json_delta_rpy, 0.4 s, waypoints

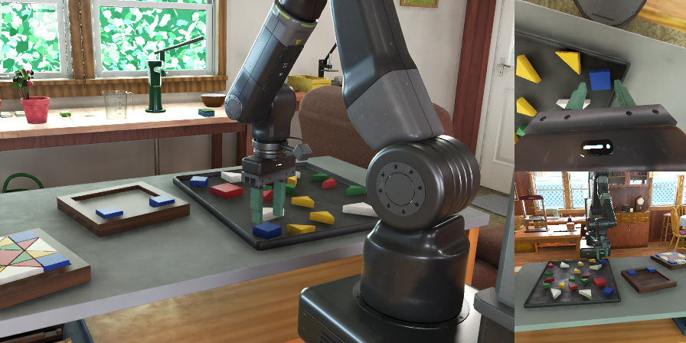R 425 31 914, 1 0 -100, -32 95 0, 52. Base. Camera -445 547 1278, 84 -47 -26, -48 -87 2

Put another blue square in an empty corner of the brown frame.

{"arm": {"position": {"x": -0.3, "y": 0.2, "z": -19.5}, "rotation": {"roll": 0.0, "pitch": 0.1, "yaw": 0.5}}}
